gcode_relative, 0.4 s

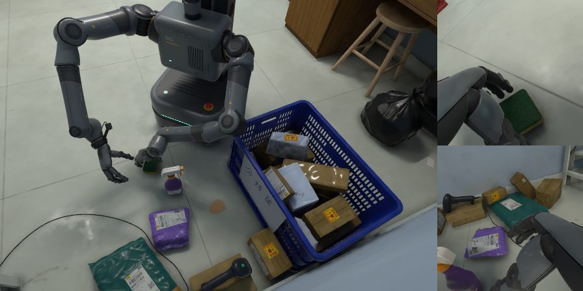R 584 -65 224, -24 68 -70, 96 27 -6, 84, tips 17 -4 124, 28 97 125, 6 97 125, -17 98 121. L 433 -73 50, -17 11 -98, -28 95 16, 82, tips 16 2 124, 28 -95 125, 6 -97 124, -17 -96 121. Camera 930 438 1186, -53 -17 -83, -38 93 5

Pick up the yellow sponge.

T1 G91 G1 X0.0 Y0.1 Z0.0
T2 G91 G1 X0.9 Y-1.7 Z-27.5 A0.0 B0.0 C-0.3 S81.7
